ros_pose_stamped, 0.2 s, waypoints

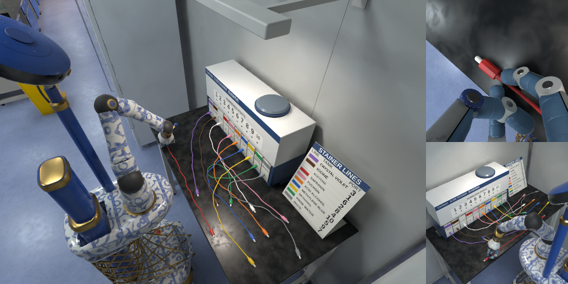R 315 339 865, 2 50 -86, -2 -86 -50, 21, tips 0 28 102, 12 7 146, -12 7 147. Base. Camera 114 -739 1892, 31 64 -70, 88 -47 -3
pose: {position: {x: 0.3147, y: 0.3385, z: 0.8651}, orientation: {x: -0.966, y: 0.011, z: -0.005, w: 0.260}}
gripper: {position: 0.0212}
thumb: {thumb_x: 0.0000, thumb_y: 0.0285, thumb_z: 0.1020}
index: {index_x: 0.0119, index_y: 0.0069, index_z: 0.1464}
middle: {middle_x: -0.0117, middle_y: 0.0068, middle_z: 0.1466}
base: {forward: 0.0000, left: 0.0000, turn_left: 0.000}

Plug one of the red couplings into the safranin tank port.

pose: {position: {x: 0.3153, y: 0.3426, z: 0.8543}, orientation: {x: -0.966, y: 0.015, z: -0.002, w: 0.259}}
gripper: {position: 0.0248}
thumb: {thumb_x: 0.0000, thumb_y: 0.0285, thumb_z: 0.1022}
index: {index_x: 0.0132, index_y: 0.0097, index_z: 0.1486}
middle: {middle_x: -0.0134, middle_y: 0.0104, middle_z: 0.1482}
base: {forward: 0.0001, left: 0.0000, turn_left: 0.000}
